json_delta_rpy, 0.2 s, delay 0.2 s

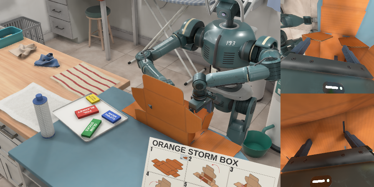R 496 -74 16, 6 -1 -100, -4 -100 0, 108. L 449 107 106, -14 2 -99, 98 -15 -14, 106. Base. Camera 1574 720 1086, -63 -55 -55, -64 77 -4

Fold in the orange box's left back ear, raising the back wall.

{"right": {"grip": 1.00}, "left": {"position": {"x": 1.0, "y": 5.2, "z": 0.6}, "rotation": {"roll": -0.1, "pitch": 0.9, "yaw": -2.1}, "grip": 0.97}}
